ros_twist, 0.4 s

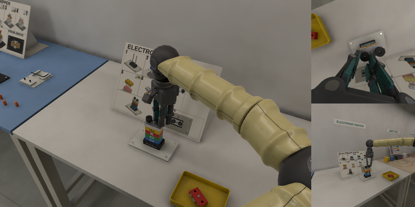R 751 -28 144, -1 0 -100, 51 86 0, 24. Base. Camera 200 -351 744, 65 41 -64, 54 -84 1

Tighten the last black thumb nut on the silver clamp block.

twist: {linear: {x: -0.011, y: -0.009, z: -0.001}, angular: {x: -0.01, y: 0.00, z: -0.92}}
gripper: {position: 0.000}
cmd_vel: {linear: {x: 0.000, y: 0.000}, angular: {z: 0.000}}
